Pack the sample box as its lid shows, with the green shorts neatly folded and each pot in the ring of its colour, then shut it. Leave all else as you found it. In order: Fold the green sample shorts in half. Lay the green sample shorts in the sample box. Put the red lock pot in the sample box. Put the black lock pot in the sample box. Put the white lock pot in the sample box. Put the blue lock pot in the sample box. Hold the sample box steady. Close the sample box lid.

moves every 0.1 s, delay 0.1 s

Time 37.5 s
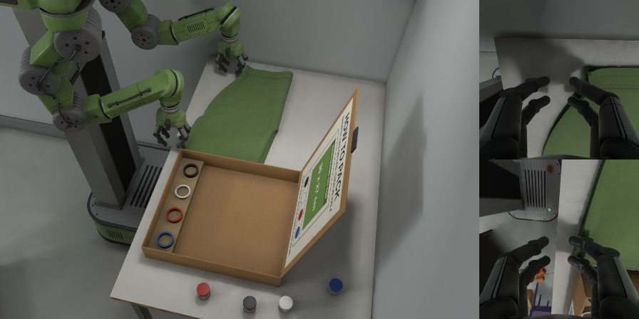C553 R444793495494600496599505486030t518477647i518523646m482522646r482477646e374747485 L494792584503599511597500476029t518523647i518478647m482477647r482523647e419752586

L499500500
hold
hold
R502496502500498499500t500497500i500503500m500504500r500497500 L499499499499497500500t500502500i500497500m500498500r500502500
R505493505500497498500t500491500i500509500m500509500r500492500 L497499498498495499500t500508500i500492500m500492500r500508500
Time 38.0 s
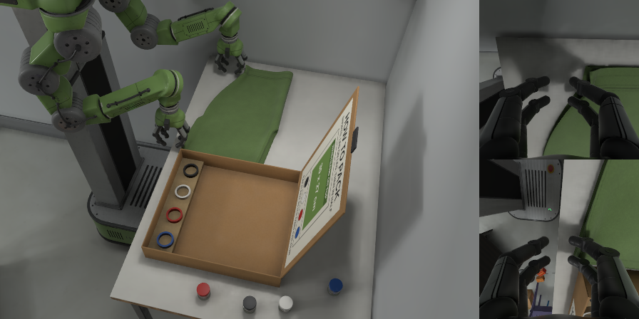C553 R444793495494600496599505486030t518477647i518523646m482522646r482477646e373747485 L493792584503599511597500476029t518523647i518478647m482477647r482523647e418752586

R506491506500496498500t500486500i500514500m500514500r500486500 L497498497499495499500t500513500i500487500m500487500r500513500
R506491506500495497500t500488500i500512500m500513500r500488500 L497498497499495499500t500513500i500487500m500486500r500513500
R507491505500495497500 L497498497499494499500m500491500
R508490506499495497500 L497498497499493499500
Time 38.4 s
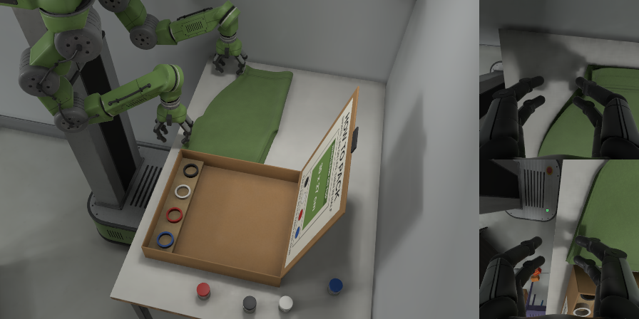C553 R446790497498600495600502492054t518464647i518535647m482534646r482465646e375747484 L492792583503600509599498483052t518535647i518466647m482466647r482534647e417752586

R509490507499494496500 L497498497498493499500
R510491508500493496500 L496498497498493498500
R511493509500493496500 L496498496498492498500
R512495510500493496500 L496497496498491498500
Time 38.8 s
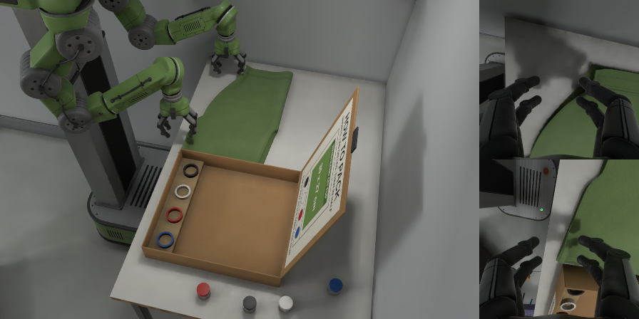C553 R451786500504600494600497502060t518462647i518538647m482538646r482462646e378747483 L491791581505600507600496494060t518538647i518462647m482462647r482538647e416753586

R514497511500491498500 L495497495498490498500
R516499512500490500500 L495497495498489498500
R518500513500489501500 L495498495498489498500
R519500513500488501500 L494498495497489498500
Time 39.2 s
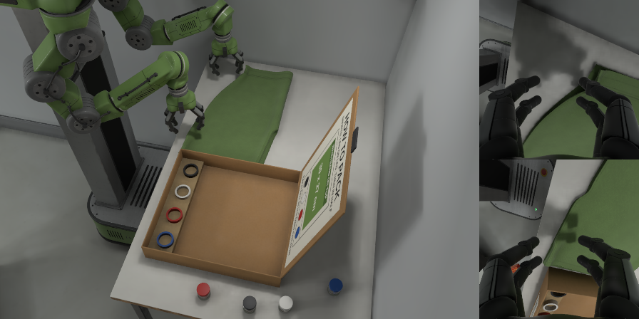C553 R456784504507600495599494513060t518462647i518538646m482538646r482462646e384747484 L489790579507600505600493507060t518538647i518462647m482462647r482538647e413754586

R520499515500487501500 L494498494497487498500
R521499516501487500500 L493498494497486498500
R523499516501487500500e523496509 L493498494497486497500
R524499517500486501500 L493498493497486497500
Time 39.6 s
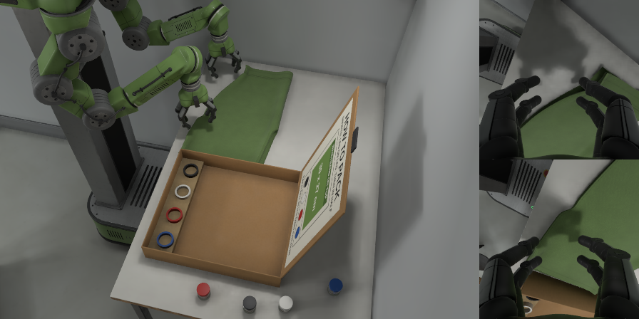C553 R465785510506600496595496531060t518462647i518538646m482538646r482462646e395747487 L487789577509600502596491526060t518538647i518462647m482462647r482538647e410755587

R525499518500486501500 L493499493497486498500
R525499519501485500500 L493500494497485499500
R526500520501485500500 L494500494497485500500
R526500520500486501500 L493500493497485501500
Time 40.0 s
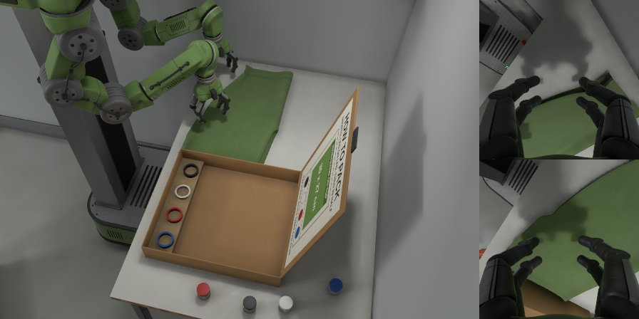C553 R478785519505600497585497553060t518462647i518538647m482538646r482462646e407745492 L484789574513599500586489549060t518538647i518462647m482462647r482538647e406756589

R527499519500486501500 L493499493498485501500
R527499519501486500500 L493500494498486500500
R526499519501486500500 L493500494498486500500
R525499519501487500500 L493500494497486501500
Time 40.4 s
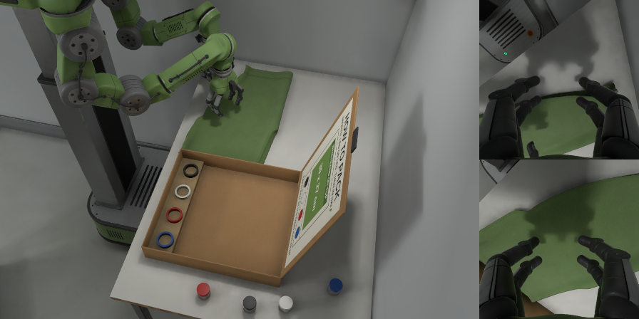C553 R490785528503600498571499570060t518462647i518538647m482538646r482462646e420743499 L481789571512599500573491568060t518538647i518462647m482462647r482538647e405756590

R524499518500488500500 L494499495497487501500
R524499518500488500500 L494499495498488500500
R523499517501488500500 L494500495498488500500
R522499516501489500500 L494500495498489500500
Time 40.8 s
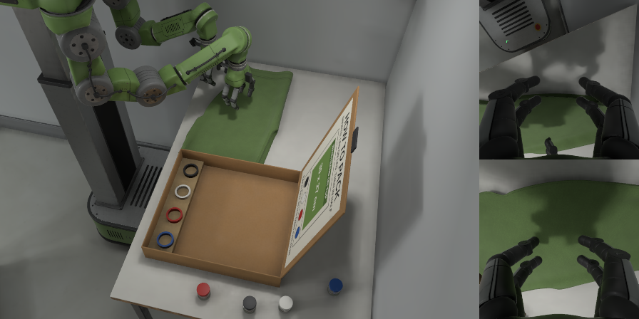C553 R502785536502600499556500583060t518462647i518538647m482538646r482462646e432739505 L479789569512599499557494582060t518538647i518462647m482462647r482538647e404757591

R520499515500490500500 L494499495498490500500
R519499514500491500500 L495499496499491500500
R517499513501492500500 L495500496499491501500
R516499512501493500500 L495500496498492501500
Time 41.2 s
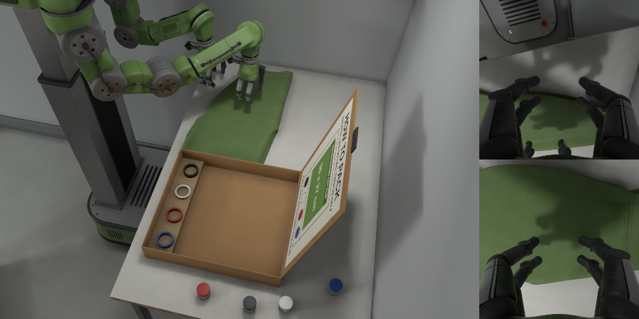C553 R511785543501600499543500590060t518462647i518538647m482538646r482462646e442735510 L477789567512599498544496590060t518538647i518462647m482462647r482538647e402757593

R515499511500493500500 L496499497498493500500
R513499510500493500500 L496499497499493500500
R512499509501494500500 L496499497499494500500
R512499508501495500500 L497500497499495500500
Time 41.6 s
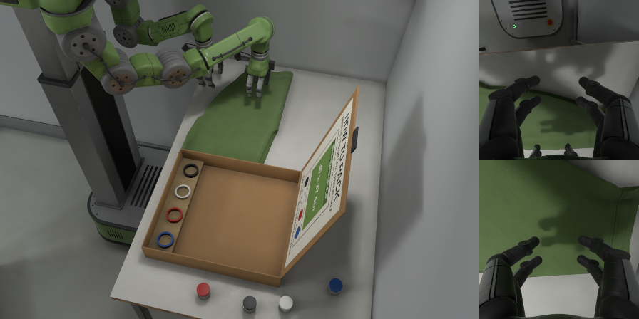C553 R518785548500600499532501595060t518462647i518538647m482538646r482462646e450730514 L475789566512599497533499595060t518538647i518462647m482462647r482538647e402757593

R512499508500495500500 L497500497499495500500
R510499508500495500500 L497499497499495500500
R505498504 L497499498500497500500
L498500499500499500500
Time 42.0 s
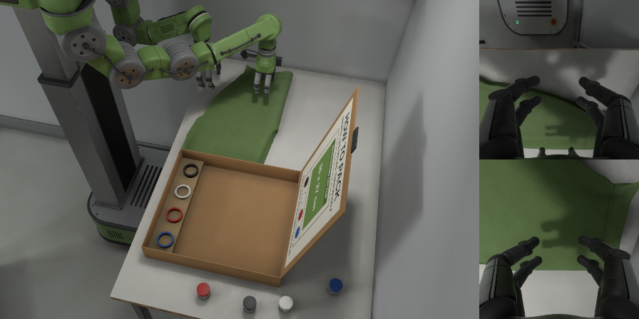C553 R524785552499600499525501597060t518462647i518538647m482538646r482462646e455725518 L474789565512599497525500597060t518538647i518462647m482462647r482538647e401757594

R499499499501500499500
hold
hold
hold
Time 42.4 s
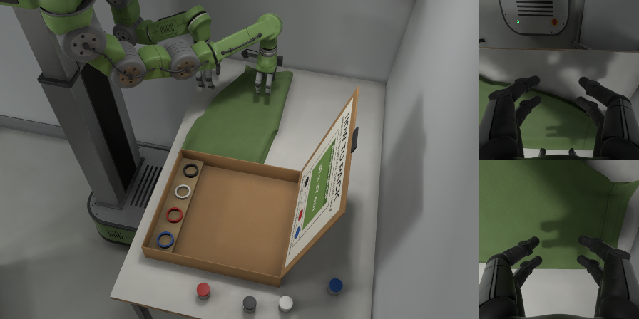C553 R524785552500600500524500597060t518462647i518538647m482538646r482462646e455725517 L474789564512599497524500597060t518538647i518462647m482462647r482538647e401757594

hold
hold
L499499499
R498499498
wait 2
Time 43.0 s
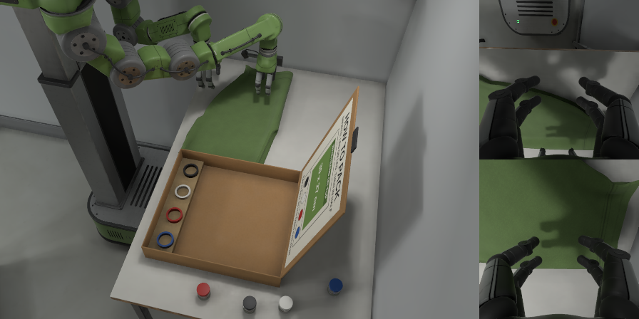C553 R524785552500600500524500597060t518462647i518538647m482538646r482462646e455726517 L474789564512599497524500597060t518538647i518462647m482462647r482538647e401757594

hold
B502496500
B507485500
B514471500
B519460500
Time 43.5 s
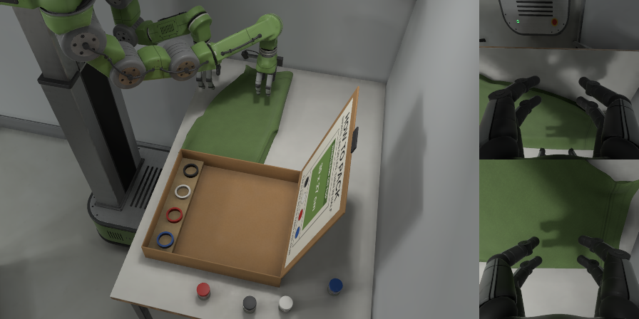C553 R525785550500600499524501597060t518462647i518538647m482538646r482462646e456726514 L474789563512599496524501597060t518538647i518462647m482462647r482538647e402757591

B522455500
B521457500
B517465500
R498499506 B510479500
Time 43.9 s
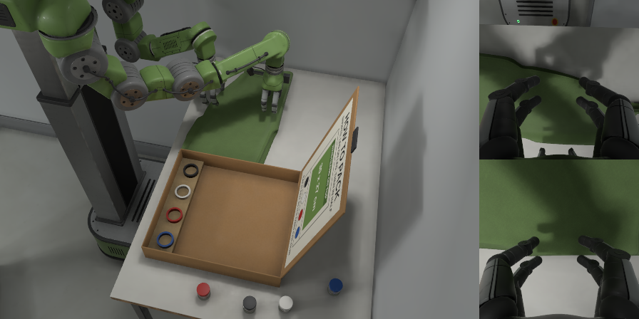C553 R529785528500600501524499597060t518462647i518538647m482538646r482462646e460726494 L479789540512599497524500597060t518538647i518462647m482462647r482538647e407757572

hold
hold
hold
hold
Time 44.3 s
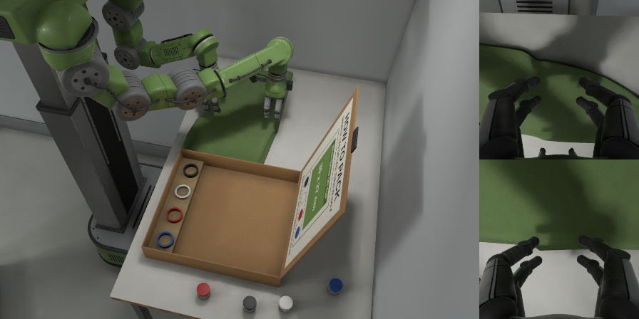C553 R530785523500600500524500597060t518462647i518538647m482538646r482462646e461726489 L480789536512599497524500597060t518538647i518462647m482462647r482538647e407757566

hold
hold
hold
hold
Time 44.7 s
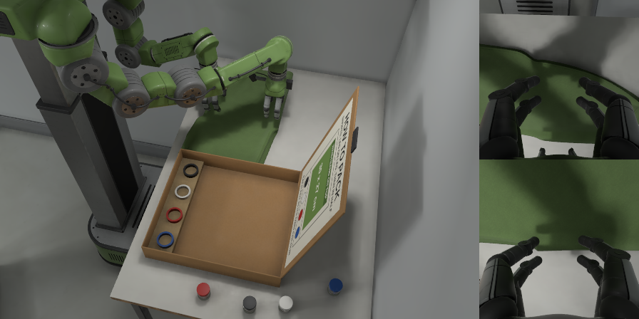C553 R531785523500600500524500597060t518462647i518538647m482538646r482462646e461726489 L480789536512599497524500597060t518538647i518462647m482462647r482538647e408757566

hold
hold
R499501500 L500500499500500501500
R498504499 L500501499
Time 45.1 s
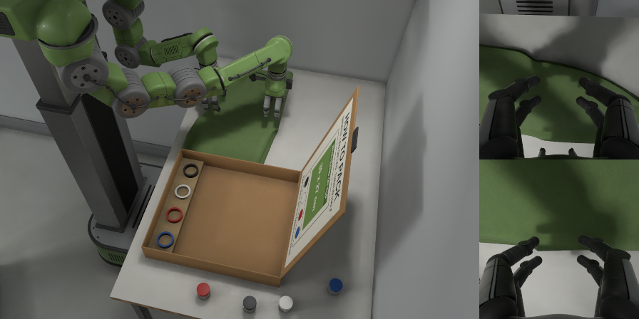C553 R530785524500600500524500597060t518462647i518538647m482538646r482462646e461726489 L480789536512599497524500597060t518538647i518462647m482462647r482538647e407757566

R498506499 L500502500501500502500
R498507500 L500503500501500503500
R497508501 L500504500501500503500
R496510502 L500505500501500503500
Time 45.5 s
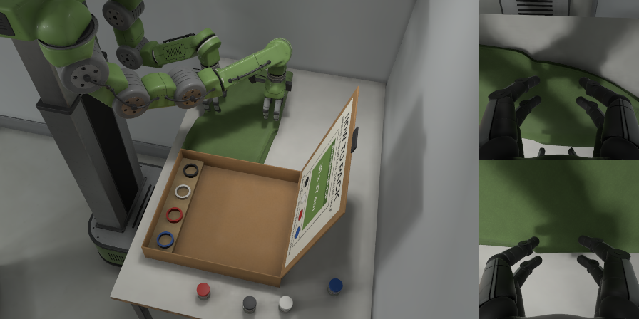C553 R530787524500600500524500597060t518462647i518538647m482538646r482462646e461727489 L480790536509600497524500597060t518538647i518462647m482462647r482538647e409757565

R497511501 L500507500501500504500
R498511500 L500508500501500504500
R499511500 L500508500501500503500
R499511500 L499508500501500503500
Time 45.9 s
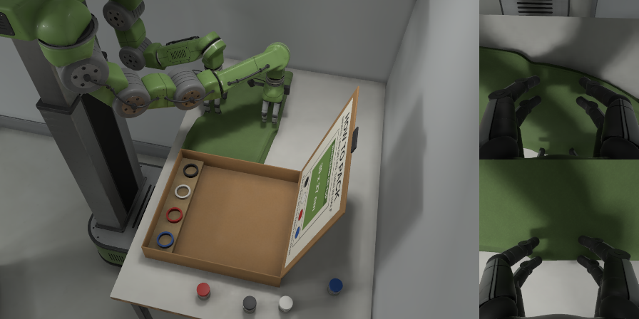C553 R529792524500600500524500597060t518462647i518538647m482538646r482462646e460728489 L480793537503600499524501597060t518538647i518462647m482462647r482538647e412757563

R498509500 L499508499
R498507499 L499507499
R499506499 L499506500
R499505499 L499505500
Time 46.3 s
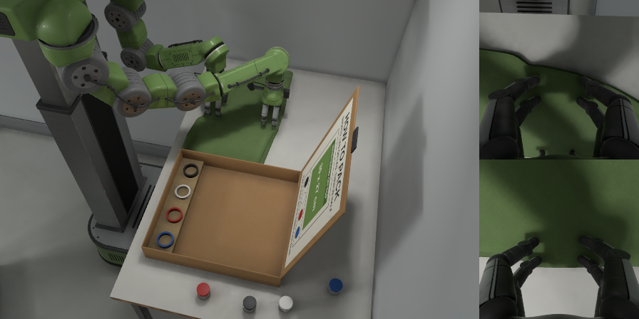C553 R529797525500600500524500597060t518462647i518538646m482538646r482462646e460729489 L481797537500600500524500597060t518538647i518462647m482462647r482538647e412758563

L499503499
Ri500501500r500499501
Li500499500m500499500
Rt501500500
Rt501503500i500498500m500497500r500502500 Lt500497500i500503500m500503500r500497500
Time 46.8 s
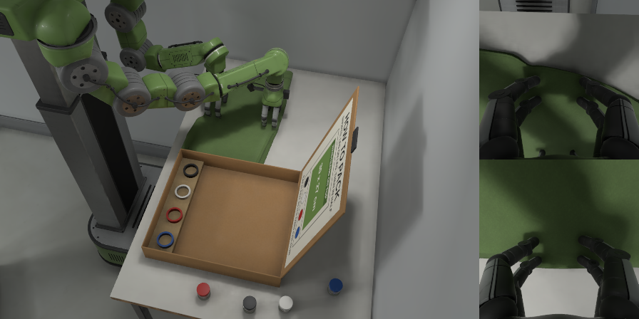C553 R529797525500600500524500597060t518462647i518538646m482538646r482462646e461729489 L481798537500600500524500597060t518538647i518462647m482462646r482538646e412758563

Rt500505500i500495500m500495500r500505500 Lt500495500i500505500m500505500r500495500
Lt500495500
Rt500505500i500495500m500495500r500505500 Lt500494500i500505500m500505500r500495500
Rt500505500i500495500m500495500r500505500 Lt500494499i500505500m500505500r500495500
Rt500505500i500495500r500505500 Lt500494499i500505500m500505500r500495500
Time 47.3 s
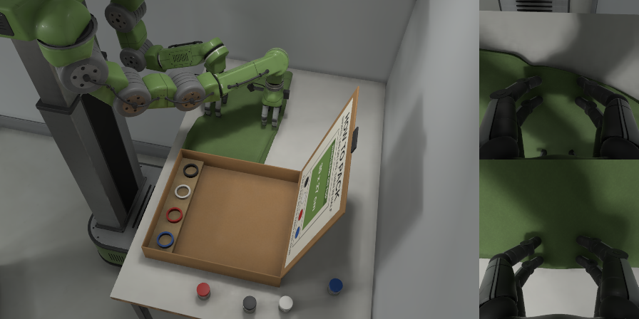C553 R529797525500600500524500597052t518466647i518534646m482535646r482466646e461729489 L481798536500600500524500597052t518534647i518466646m482466646r482535646e412758563

R498503499t500505500i500495500m500495500 Lt500495500i500505500m500505500r500495500
Rt500506499i500495500r500505500 Lt500496500i500505500m500505500
Ri500495500m500496500 Lt500496500i500505500m500505500r500495500
Rt500505500i500495500m500496500r500504500 Lt500495500i500505500m500505500
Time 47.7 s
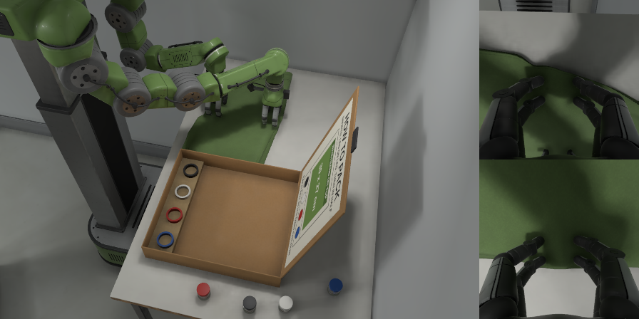C553 R529797525500600500524500597043t519471647i518530647m482532646r482470646e461729489 L481798536500600499524500597042t518527647i518469647m482469646r482532646e412758563

Rt500504500i500495500m500496500r500504500 Lt500495500i500505500m500505500r500495500
Rt500504500i500495500m500496500r500504500 Lt500495500i500505500m500505500r500495500
Rt500505500i500495500m500496500r500504500 Lt500495500i500505500m500505500
Rt500505500i500495500m500496500r500504500 Lt500495500i500505500m500505500r500495500
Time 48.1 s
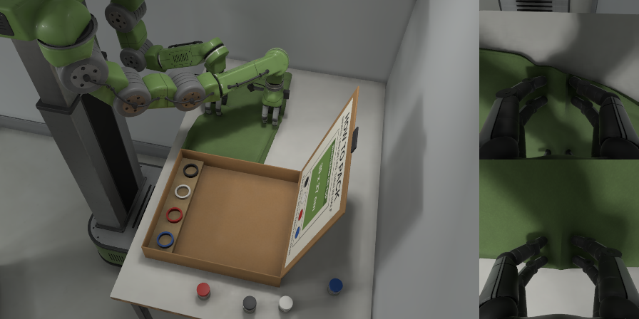C553 R529797525500600500524499597034t519475647i518526647m482529646r482473646e461730489 L481798536500600499524500597033t518522647i518474646m482473647r482528646e412758563

Rt500505500i500495500m500496500r500504500 Lt500495500i500505500m500505500
Rt500505500i500494500m500496500r500504500 Lt500495500i500505500m500505500r500496500
Rt500505500i500494500m500496501r500504501 Lt500495500i500505500m500505500r500496500
Rt500505500i500494500m500496501r500504501 Lt500494500i500505500m500505500r500496500
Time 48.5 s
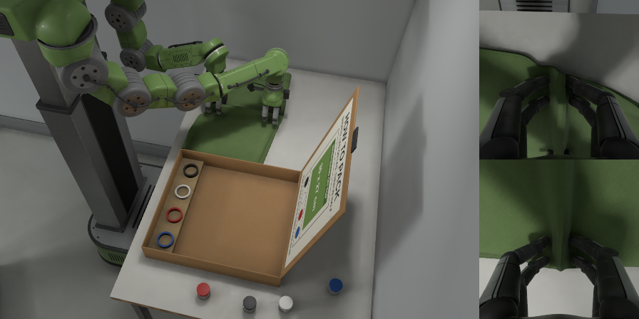C553 R529797525500600500524499597026t519480647i518523647m482527646r482476646e461730489 L481798536500600499524500597024t518517647i518477647m482477646r482524646e412758563

Rt500506500i500494499m500495500r500505500 Lt500494500i500505500m500505500r500496501
Rt500506500i500493500m500494500r500506500 Lt500494500i500505500m500505500r500496501
Rt500506500m500494500r500506500 Lt500494499i500505500m500505500r500496500
Rt500507500i500494500m500494500r500506500 Lt500493499i500506500m500505500r500494500
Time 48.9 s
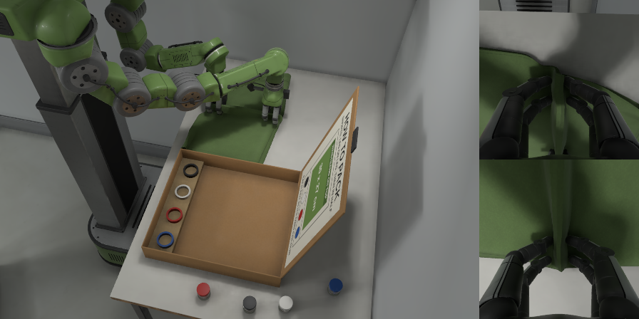C553 R529797525500600500524500597015t519486647i518517647m482523647r482480647e461729489 L481797536500600500524500597014t518511647i518482647m482482647r482519647e412758563

Rt500503499i500492499m500494500r500507500 Li500506500m500506500
Ri500491498m500493499r500507499 Lt500494500i500506500m500506500r500495500
Ri500496498m500493499r500507499 Lt500499499i500502499m500507499r500494500
Rm500493499r500508499 Lm500508499
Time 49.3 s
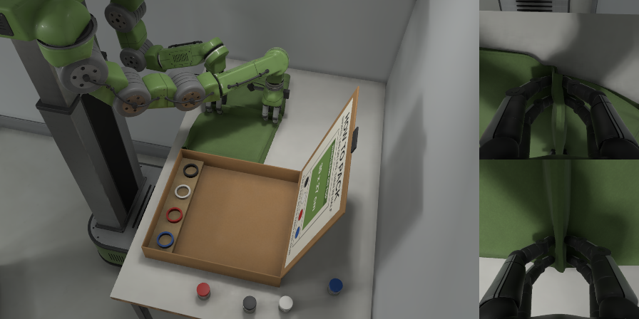C553 R529797525500600500524499597011t519487648i518515648m482519647r482485648e461729489 L481797536500600499524500597008t518508648i518484648m482485648r482515647e412758563

Rm500493499 Lm500503499r500493500
Rt500503499i500496499m500497499r500504499 Lt500493497i500509497m500509496r500491496
Rt500513494i500480492m500482492r500519491 Lt500482492i500524489m500525488r500476488
Rt500524488i500466482m500467483r500533481 Lt500474485i500537479m500538477r500464477
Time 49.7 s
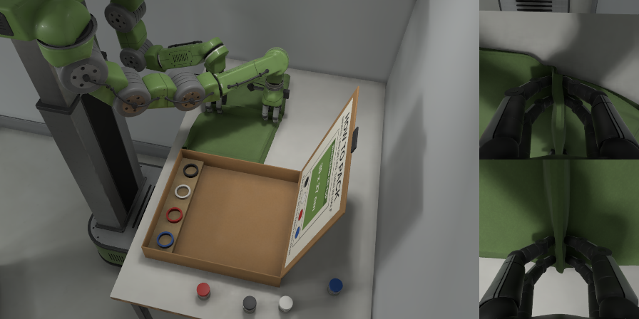C553 R529797525501600500524500597011t519488647i518515647m482517648r482487648e461729489 L481797536501600500524500597008t518508647i518484647m482486647r482513648e412758563

Rt500529483i500459473m500460475r500539473 Lt500472482i500540474m500540473r500462474
Li500540475r500463475
Ri500462475 Lm500539474
Rm500464477
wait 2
R499503499 L499501500e498497501
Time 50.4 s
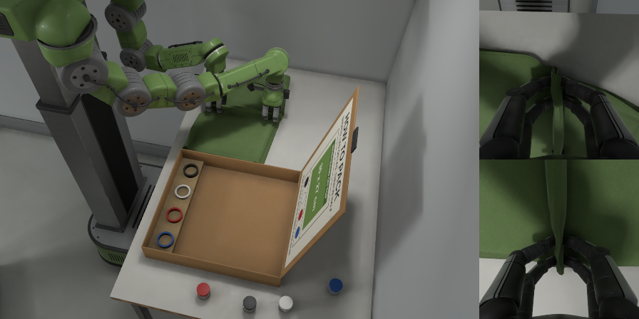C553 R529797525500600500524500597004t519491646i518511646m482512645r482491646e461729489 L481798536500600500524500597004t518505646i518486646m482489646r482510645e412758563

R499498499 L499496500e498492501
R499491499e499490500 L499489500e498486501
R499483499e499484500 L499482500e499480500
R499475499e499477500 L498476500e499476500
